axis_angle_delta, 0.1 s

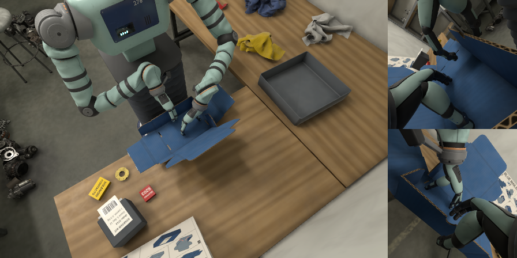R 292 -23 890, 6 0 -100, 100 -3 6, 49, tips 13 8 104, 18 70 105, 3 70 105. L 376 25 852, 10 -1 -99, -16 99 -3, 81, tips 13 11 103, 17 -89 104, 3 -90 105. Base. Camera 791 -159 1710, -41 19 -89, 53 84 -6

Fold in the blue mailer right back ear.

right position: 0.0 0.0 2.1; rotation: 0.56 0.82 0.09 0.1; gripper: 5.5; thumb: 0.0 -0.4 0.0; index: 0.0 0.4 0.0; middle: 0.0 0.4 0.0
left position: -0.1 0.1 -0.9; rotation: 0.82 0.58 -0.04 1.0; thumb: 0.2 -0.2 0.1; index: 0.0 0.0 0.0; middle: 0.1 -0.2 0.1
base: 0.0 0.0 0.0
